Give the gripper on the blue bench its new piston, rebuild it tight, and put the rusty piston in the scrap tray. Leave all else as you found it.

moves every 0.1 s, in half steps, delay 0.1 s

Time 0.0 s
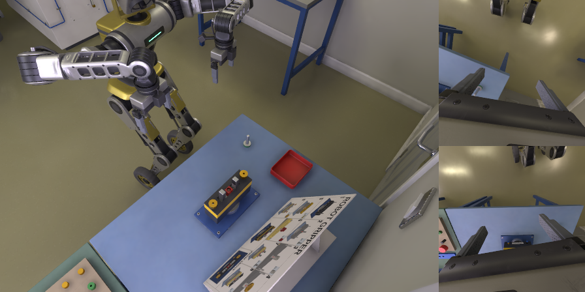C554 R450674403500600500553500585110e379627407 L504693478500600500553500585110e524653546

hold
B500500496
B500500486
B500500473
R499500499 L499500499 B500500460
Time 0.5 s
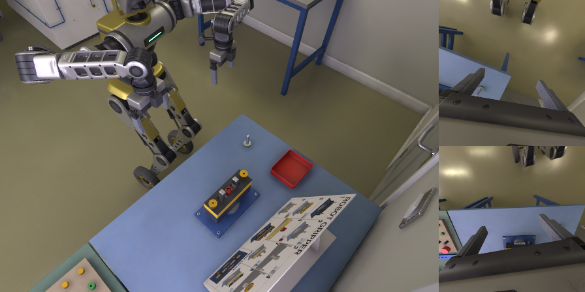C554 R447674402500600500555500583110e377627408 L503693476500600500555500583110e525653544

R497500500 B500500449
R497500500 L499500499 B500500439
B500500432
R499500499 L499500499 B500500428
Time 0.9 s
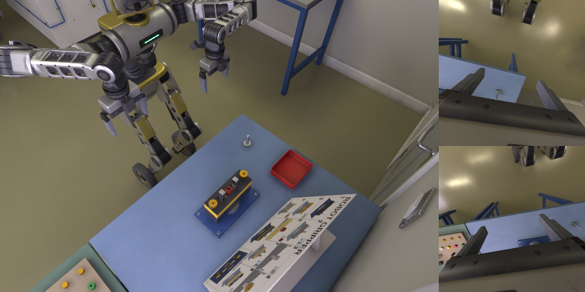C554 R427674398500600500568500573110e360627414 L495693462500600500568500573110e527653527

B500500426
B500500426
B500500429
B500500435
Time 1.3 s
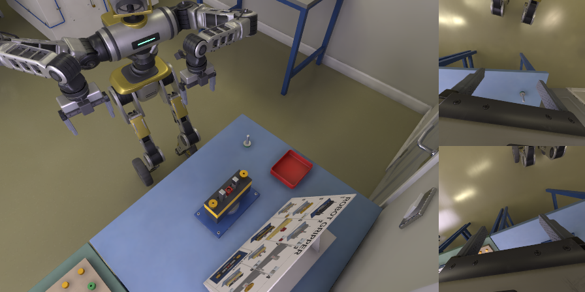C554 R399674398500600500583500556110e338627429 L479693445500600500583500556110e525653502

B500500443
B500500453
B500500464
R503500500 L501500501 B500500477
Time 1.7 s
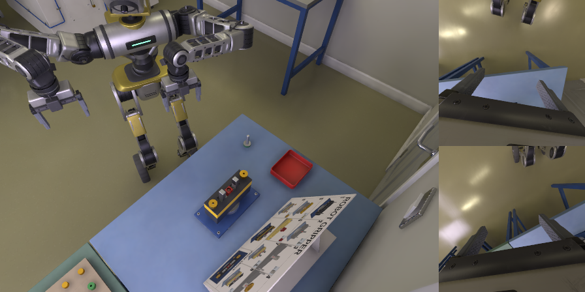C554 R379674402500600500591500542110e323627443 L466693435500600500591500542110e520653483

hold
R503500500 L503500500 B507500500
L503500500 B519500503
B533500503
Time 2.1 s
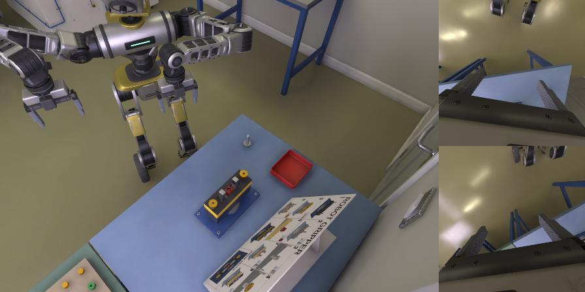C554 R378674400500600500592500540110e322627444 L465692432500600500592500540110e520653476

B545500504
B554500505
B560500505
B562501505
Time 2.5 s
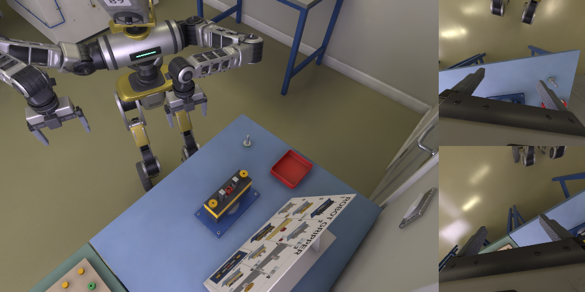C554 R387674382500600500591500541110e329627429 L474693415500600500591500541110e527653463

B561501506
B557500506
B550500505
B541500503
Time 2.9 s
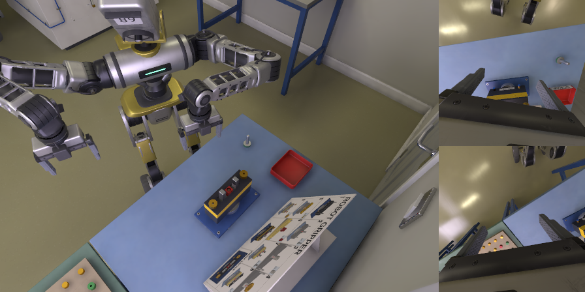C554 R400674357500600500590500543110e341627403 L487693392500600500590500543110e539653440

B529500502
R500498503 B515500502
hold
hold
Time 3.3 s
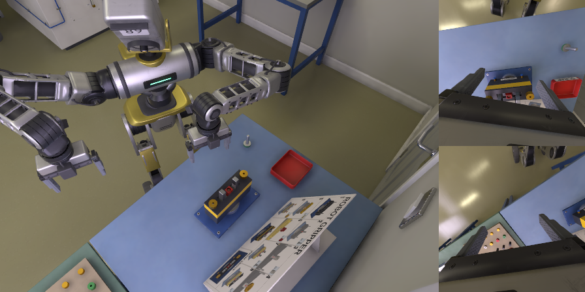C554 R406674347500600500590500543110e348627390 L492693382500600500590500543110e545653429

hold
hold
hold
hold
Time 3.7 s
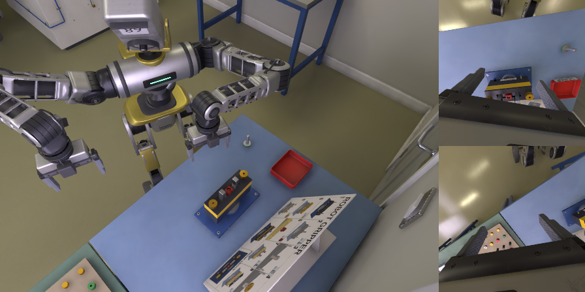C554 R406674348500600500590500543110e348627390 L492693383500600500590500543110e545653429

hold
R499500499
R495498497499504499500
R489496494497510497500
R482494489498514494500
R477492486498518491500
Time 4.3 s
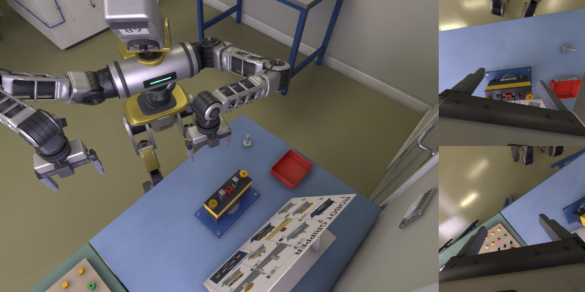C554 R405674347501600499592499540110e347628391 L492693383500600500590500543110e545653429

R471490483498522491500e479510516
R467490481496526490500e476512518
R463492479497530487500e471520518
R457494479497534484500e468528518
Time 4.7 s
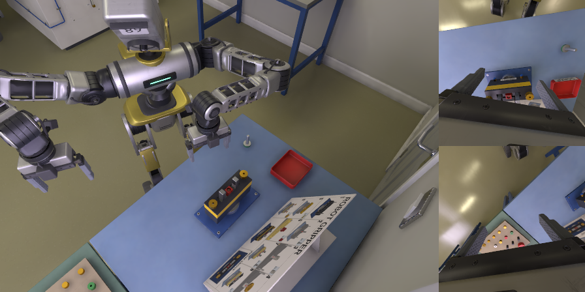C554 R398672343509600496597492522110e340632394 L492693383500600500590500543110e545653429

R452496476498536483500e468532518
R449498476500538482500e468536518
R450502477501540480500e469542517
R452508476501542477500e469550514
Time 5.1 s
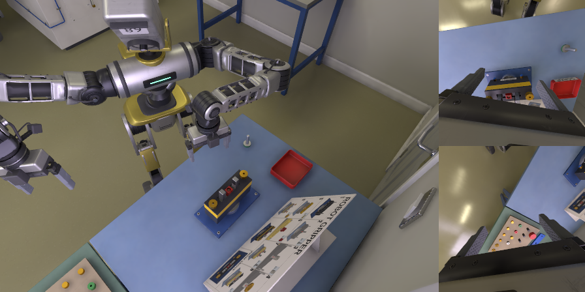C554 R387671338521597491598479495110e333640398 L492693383500600500590500543110e545653429

R453514474504542475500e472552511
R458520473507542472500e477556504
R466526471510542472500e482562500
R476532470513540472500e489564491
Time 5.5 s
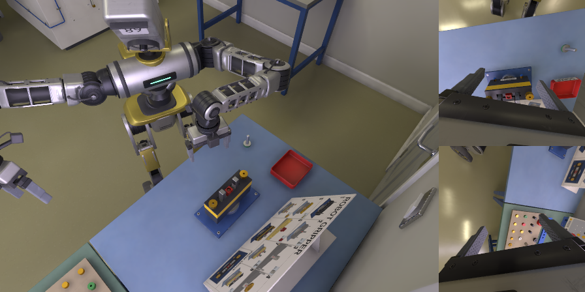C554 R378674333534593486587463467110e328649400 L492693383500600500590500543110e545653429

R488536468516538473500e495568486
R501538467517536471500e501566477
R514542464520532471500e509568474
R531542462523528472500e519566462
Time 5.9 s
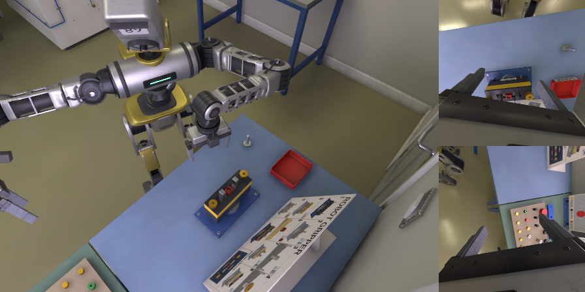C554 R375681326549586484564452440110e327664397 L492693383500600500590500543110e545653429

R546542459526526475500e530558455
R563538460528522478500e539548450
R576536462531518481500e549542444
R589530464532514485500e556526440
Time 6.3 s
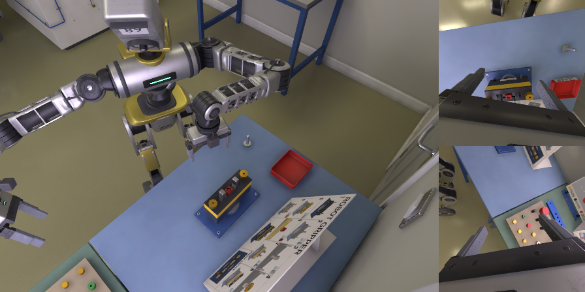C554 R385690318563577490541456420110e334677387 L492693383500600500590500543110e545653429

R600526468532512491500e563516439
R608516471529510496500e570504438
R611508474528508502500e577490440
R610496480525506507500e581478444
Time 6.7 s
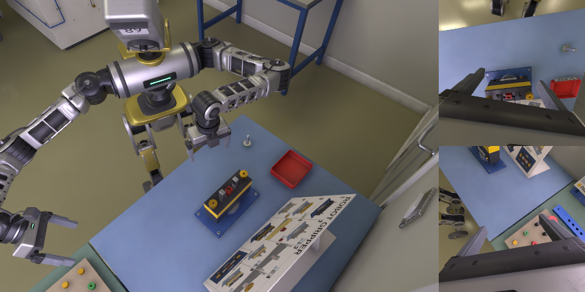C554 R406696311568573502530474408110e348681374 L492693383500600500590500543110e545653429

R607488485520508514500e580464451
R603480489514508519500e582454457
R595476493511510522500e577446467
R582478499507510526500e572442476 Le500500500
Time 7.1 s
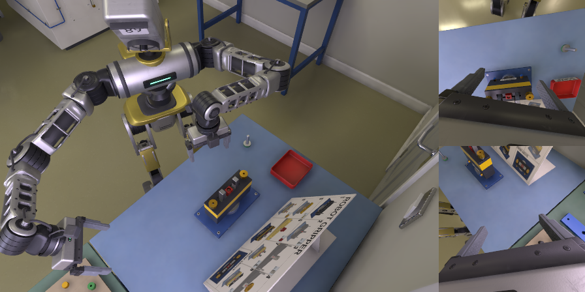C554 R432693307559580511526494404110e370670361 L492693383500600500590500543110e545653429

R566484503504510529500e566440484
R553492506503510527500e557448492
R541502507500510527500e549456495
R528508507500508527500e543462500
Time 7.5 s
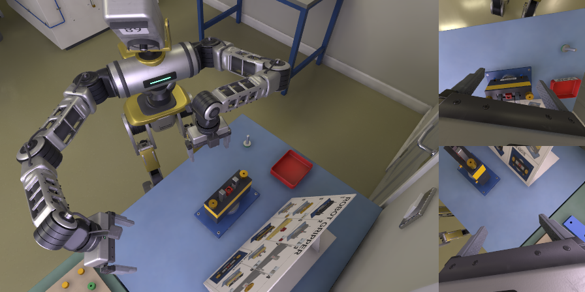C554 R446691308542590510519502402110e383659359 L492693383500600500590500543110e545653429

R517512507500508527500e540464502
R510516505500508524500e531474505
R505514503499508523500e527476506
R500512503497508521500e525474504
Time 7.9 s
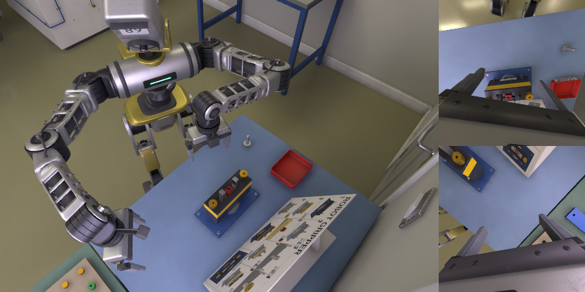C554 R449693309525596508512505401110e391653359 L492693383500600500590500543110e545653429

R497508500496508520500e524476506
R495506497496508517500e521478506
R493506498496508517500
R492502497496508514500e515484505
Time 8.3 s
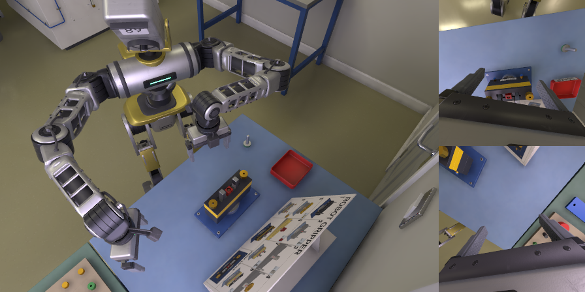C554 R449695309513599505506504400110e395649360 L492693383500600500590500543110e545653429

R492500497495506512500e512484505
R493500495495506510500e510486505
R496500498497504508500e511490504
R496498498498504507500
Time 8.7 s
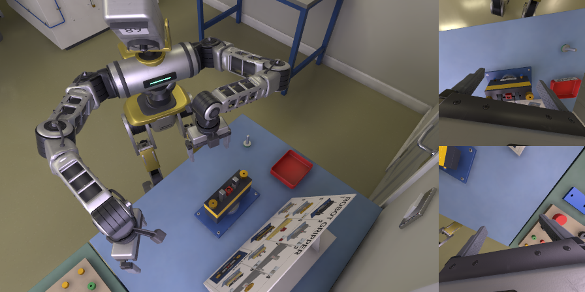C554 R447695308503600501500501400110e398645362 L492693383500600500590500543110e545653429

R496500498
hold
hold
hold
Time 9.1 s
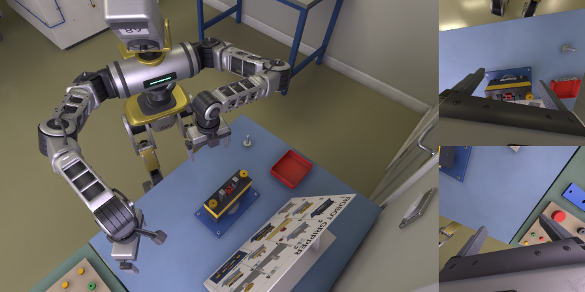C554 R446695308500600500499500400110e399645362 L492693383500600500590500543110e545653429

R500500500 L512500495500508500460
L526500490500516500460
L542500484500524500460e512498513
L549500480500532500465e514488519
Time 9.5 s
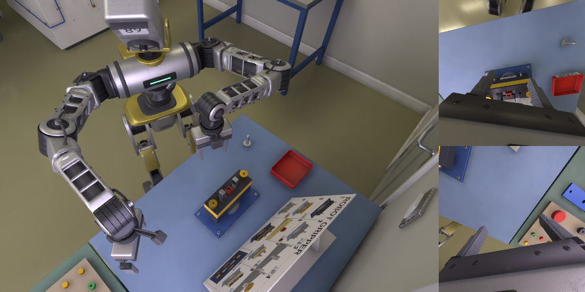C554 R446695308500600500499500400110e399645362 L496693381500600500593500536055e546654430

L554500479500534500500e513490518
L554500479500534500500
L555500478499534499500
L555500478499534499500
